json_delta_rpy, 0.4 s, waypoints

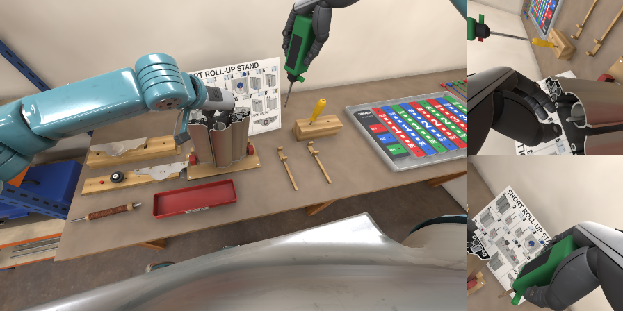R 471 -253 427, 0 0 -100, 95 31 0, 36, tips 15 20 124, 24 71 125, 7 71 125. L 488 -58 279, 51 6 -86, -14 99 -1, 16, tips 15 -31 125, 24 -62 125, 6 -63 125. Base. Camera 119 -17 623, 53 -13 -84, -24 -97 0

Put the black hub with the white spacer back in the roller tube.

{"right": {"position": {"x": -0.1, "y": 0.1, "z": 1.1}, "grip": 0.22, "thumb": {"thumb_x": 2.0, "thumb_y": 31.0, "thumb_z": -9.0}, "index": {"index_x": -2.1, "index_y": -16.9, "index_z": -4.9}, "middle": {"middle_x": -1.2, "middle_y": -16.0, "middle_z": -6.3}}, "left": {"position": {"x": 10.3, "y": -15.1, "z": 43.1}, "rotation": {"roll": -4.3, "pitch": 27.9, "yaw": -1.1}, "grip": 0.18, "thumb": {"thumb_x": 0.2, "thumb_y": 0.0, "thumb_z": 0.0}, "index": {"index_x": 0.0, "index_y": 0.1, "index_z": 0.0}, "middle": {"middle_x": 0.0, "middle_y": -0.1, "middle_z": 0.0}}, "base": {"forward": 0.1, "left": 0.0, "turn_left": 0.0}}
